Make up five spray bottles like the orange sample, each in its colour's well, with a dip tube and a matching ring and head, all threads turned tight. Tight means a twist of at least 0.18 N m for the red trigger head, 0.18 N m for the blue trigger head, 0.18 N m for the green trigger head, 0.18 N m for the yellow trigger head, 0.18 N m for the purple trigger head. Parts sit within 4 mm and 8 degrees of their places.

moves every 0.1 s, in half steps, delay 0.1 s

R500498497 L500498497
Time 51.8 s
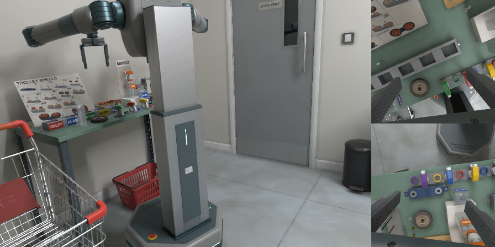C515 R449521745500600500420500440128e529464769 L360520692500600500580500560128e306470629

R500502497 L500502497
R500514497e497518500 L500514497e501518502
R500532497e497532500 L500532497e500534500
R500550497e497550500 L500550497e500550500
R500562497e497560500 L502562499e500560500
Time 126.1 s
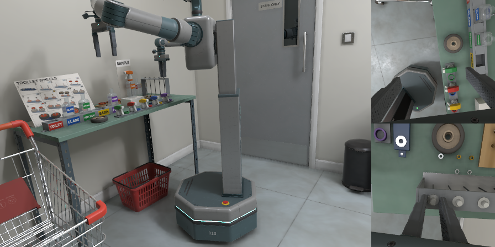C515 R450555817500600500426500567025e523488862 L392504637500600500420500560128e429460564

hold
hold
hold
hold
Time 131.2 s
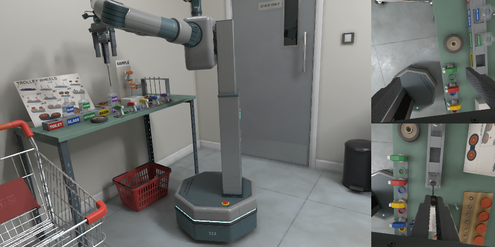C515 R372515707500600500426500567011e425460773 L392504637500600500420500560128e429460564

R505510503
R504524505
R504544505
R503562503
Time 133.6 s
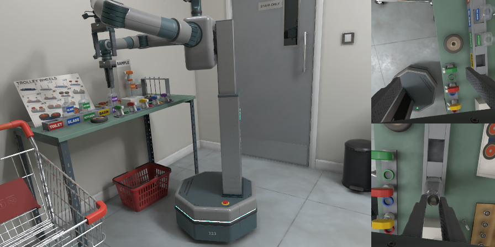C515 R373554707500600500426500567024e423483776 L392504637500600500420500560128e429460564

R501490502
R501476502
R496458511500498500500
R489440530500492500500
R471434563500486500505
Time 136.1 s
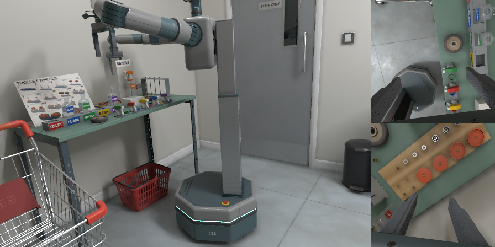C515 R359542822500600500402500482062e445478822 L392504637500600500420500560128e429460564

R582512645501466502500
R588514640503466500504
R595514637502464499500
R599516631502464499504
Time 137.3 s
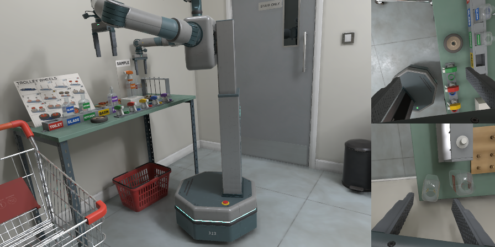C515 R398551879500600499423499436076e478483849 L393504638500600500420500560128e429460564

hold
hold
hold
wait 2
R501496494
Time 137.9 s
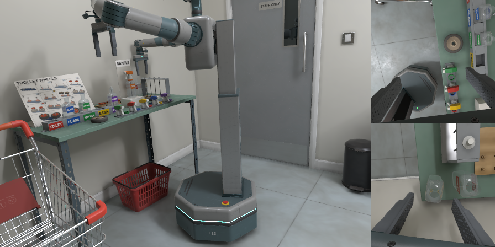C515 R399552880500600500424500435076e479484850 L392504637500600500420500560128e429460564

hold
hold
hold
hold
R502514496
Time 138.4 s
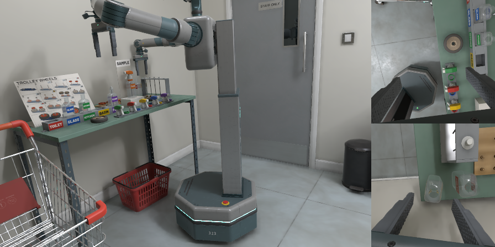C515 R398552879500600500424500435076e479484850 L392504637500600500420500560128e429460564

R503532495500502500491
R503568495
R502592496500502500491e490536491
R503596497
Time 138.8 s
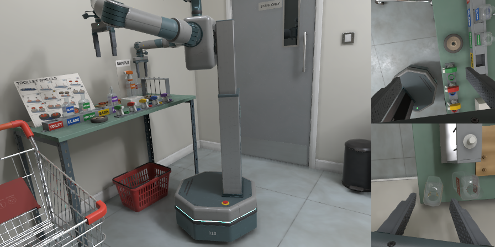C515 R398561879501600500424500435062e478487849 L393504637500600500420500560128e429460564

R502584499
R503560500
R503540497
hold
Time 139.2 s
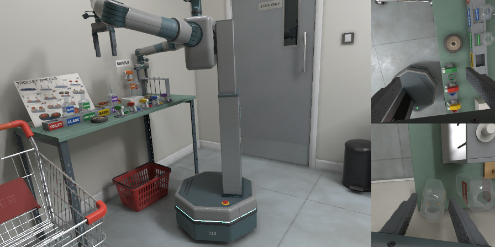C515 R398573879501600500423500436062e477492848 L392504637500600500420500560128e429460564

R502508496501500502477
hold
R502498499
hold
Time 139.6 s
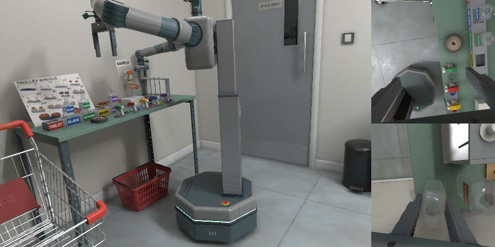C515 R398574879500600500423500436042e478493849 L393504637500600500420500560128e429460564

R502496499
R502482499500498500497
R502462499500500500497
R503424497
R502388496
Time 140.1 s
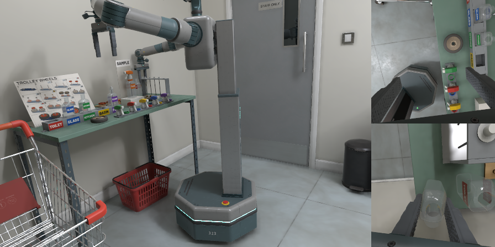C515 R398571879500600500424500436042e478492849 L392504638500600500420500560128e429460564

R502356490500502500500
R500338484500506500500
R497332468500512500500
R494338453500518500500
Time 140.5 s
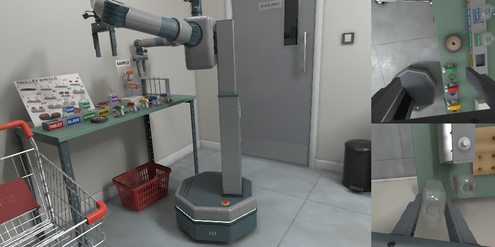C515 R398546877500600500422500438042e480480850 L393504637500600500420500560128e429460564

R488366426500528500500
R484396402500538500500
R478424376500550500500e479466487
R474438356499558498500e471466480
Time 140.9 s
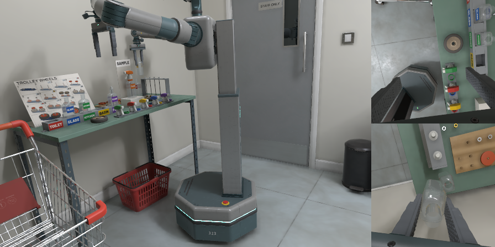C515 R395527863499600501411500454042e479473849 L393504637500600500420500560128e429460564

R471444342499562498500e467470476
R471446340497564500500
R472448347498562501500
R477454363498556501500
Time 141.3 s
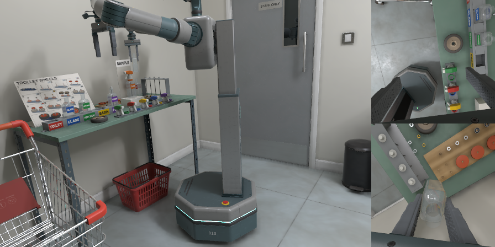C515 R390518839500600501401500486042e474468846 L392504637500600500420500560128e429460564

R482464393497544500500
R487474425497530500500
R494486458499518498500
hold
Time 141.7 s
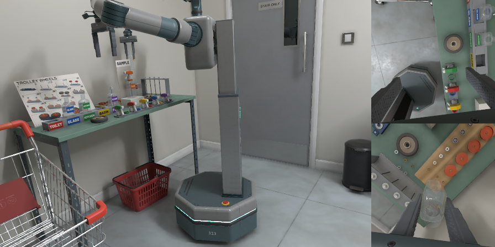C515 R387514824500600500400500507042e469465842 L392504637500600500420500560128e429460564

hold
R503498497
R504498499498500501500
hold
R503498500
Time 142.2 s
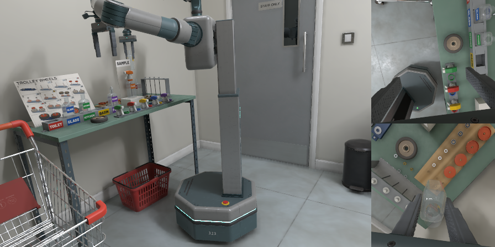C515 R387514823500600500400500508042e468465842 L392504637500600500420500560128e429460564

B500503502
B501514509
B501529518
B501543525
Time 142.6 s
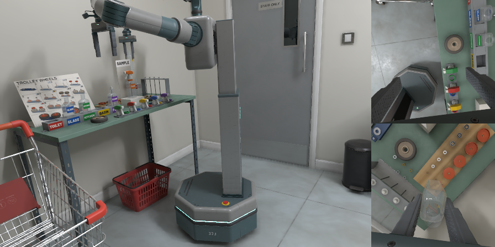C515 R385514821500600499400500507042e466465839 L393503635500600499420500559128e430460561

B501552532
B501558536
B501559537
B501556534
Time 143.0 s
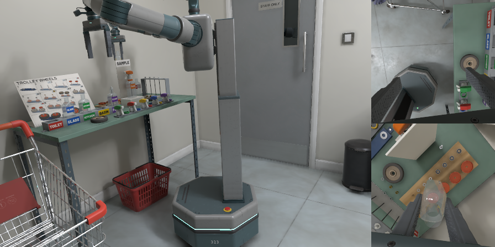C515 R369513784500600500400500498042e449465811 L394504599500600500414500552128e439460531

B501548530
B501537523
B501523515
hold
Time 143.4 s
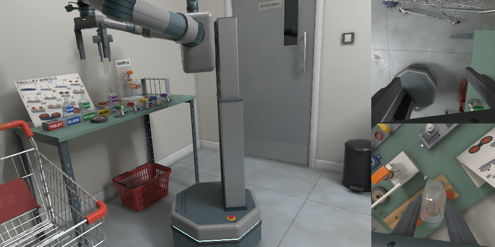C515 R358513748500600500401500489042e434465783 L399504566500600500410500544128e449460503

hold
hold
hold
hold
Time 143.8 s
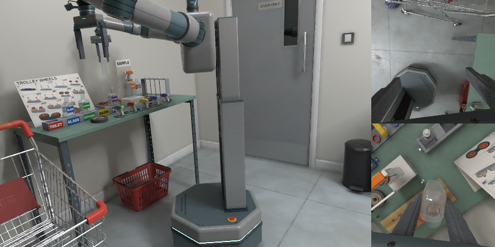C515 R357514747500600499401500488042e433465780 L399503566500600499410500543128e450460500

hold
hold
hold
hold
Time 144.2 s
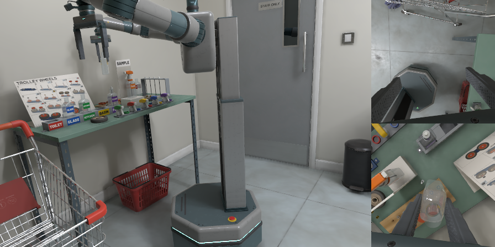C515 R357513745500600500401500488042e433465780 L399504563500600500410500543128e450460500

hold
hold
hold
R503498497
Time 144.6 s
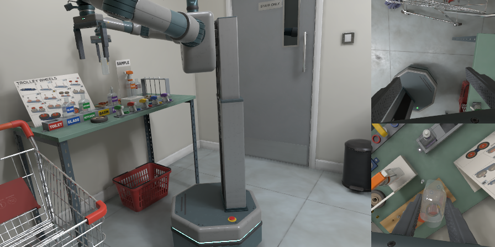C515 R357514745500600500401500488042e433465780 L399504564500600500410500543128e450460500

R502504490500504500500
R501514476500508500500
R496532451500516500500
R490550428500526500500
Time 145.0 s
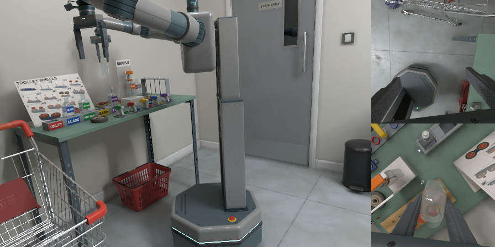C515 R357514744500600499401500489042e432466779 L399504564500600500410500543128e450460500

R479568403500534500500
R471580386500540500500
R467588379500544500500
R466592375500546500500
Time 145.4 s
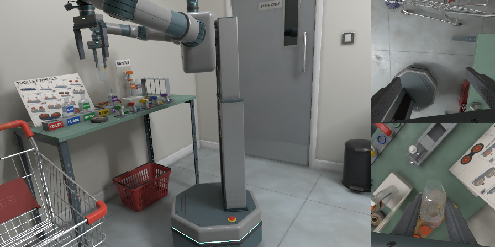C515 R353526728500600500400500509042e424471770 L399504564500600500410500543128e450460500

R472592372500546500500
R482592372498546501500
R501590372498546501500
R516588375500546503500e464540434
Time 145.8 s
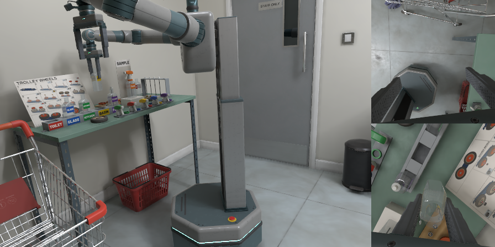C515 R348541708501600500406501534042e415478758 L399504564500600500410500543128e450460500

R533582387500542500500
R546574405500538500500
R545556432500530500500
R535538455498520501500
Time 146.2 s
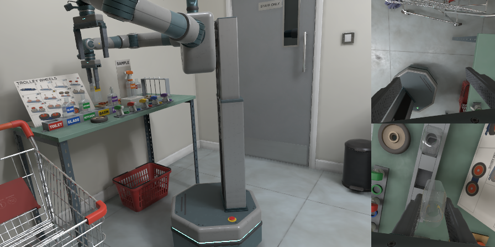C515 R353554690501600501416500555042e412483751 L399504564500600500410500543128e450460500

R522522476
hold
R506502498
hold
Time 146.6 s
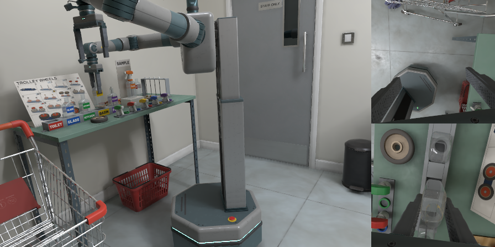C515 R356558686500600500420500560042e411485751 L399504564500600500410500543128e450460500

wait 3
R503498503500502500500
R502498506
hold
R503498503500500500500
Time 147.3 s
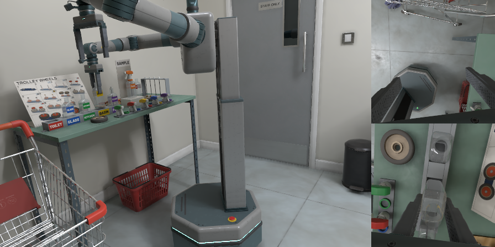C515 R356559686500600500421500561042e412485751 L399504564500600500410500543128e450460500

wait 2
R503508500
R503516500
R503524500
R503526500
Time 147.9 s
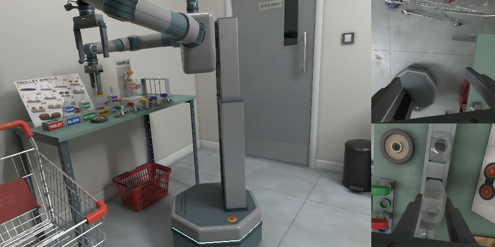C515 R356560686500600500420500561042e411486751 L399504564500600500410500543128e450460500

R503530500
R503534500
R503542500
R501548502
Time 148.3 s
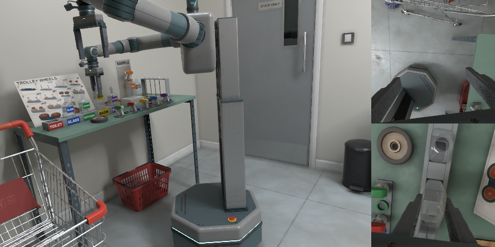C515 R356565686500600500420500561042e411489750 L399504564500600500410500543128e450460500

R503542503
R503532503
hold
hold
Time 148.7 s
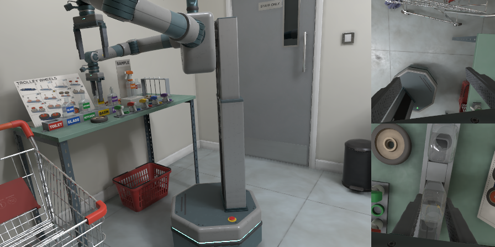C515 R356572686500600500420500561042e411493750 L399504564500600500410500543128e450460500

hold
R503500500
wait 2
R501500502500500500516
hold
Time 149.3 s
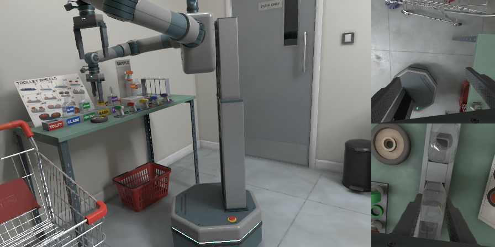C515 R356572686500600500420500561042e411493750 L399504564500600500410500543128e450460500

hold
hold
R504490502
R504476502
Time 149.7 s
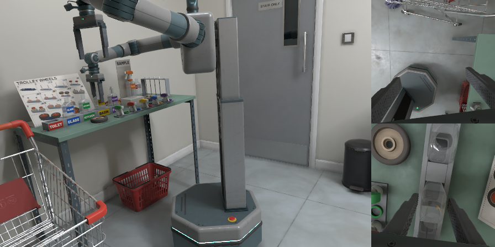C515 R356573686500600500420500561058e411493750 L399504564500600500410500543128e450460500

R504446502
R501410502
R498378510
R492358528
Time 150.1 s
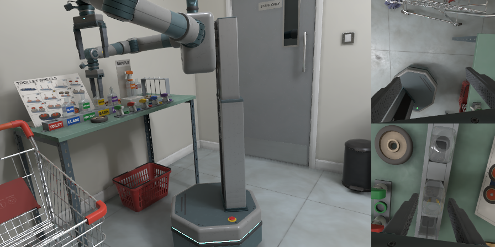C515 R356564686500600500420500561058e412490751 L399504564500600500410500543128e450460500

R485360557500500500497
R476376593
R470402624
R471428646
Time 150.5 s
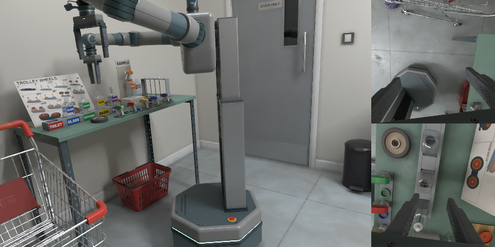C515 R353543695500600500420500561055e413479755 L399504564500600500410500543128e450460500

R474450659500500500496e537472560
R483466667e540482563
R493478670
R504488671
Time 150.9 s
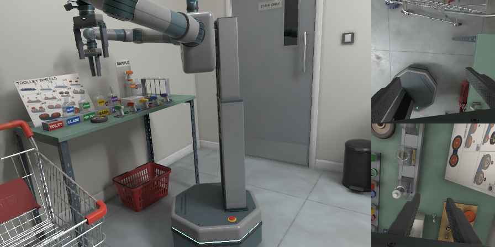C515 R349534720500600500420500560051e420474765 L399504564500600500410500543128e450460500

R514494670501500502496
R524500670
R535504668
R546508665
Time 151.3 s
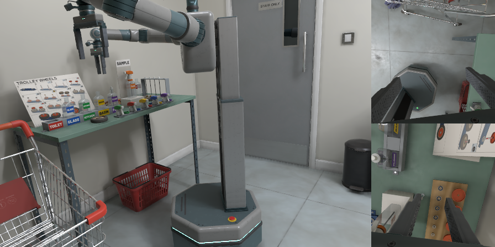C515 R351534747500600500420500560047e429474777 L399504564500600500410500543128e450460500

R554512663502500499496
R562514659
R569518656
R575518650
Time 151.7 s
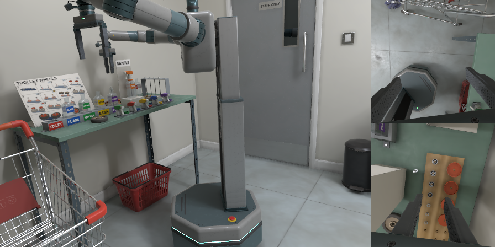C515 R360536777500600500420500560043e444477791 L399504564500600500410500543128e450460500

R581520648500500500495
R587520646e585506552
R590522643
R595522640
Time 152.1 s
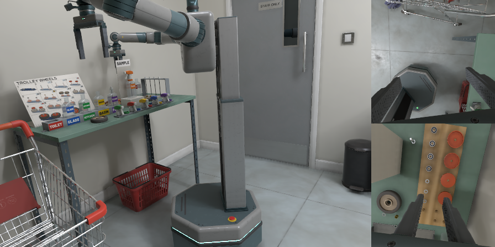C515 R372540798500600499420501560038e455478799 L399504564500600500410500543128e450460500

R598522637501500502496
R601522637
R602522636
R603520633
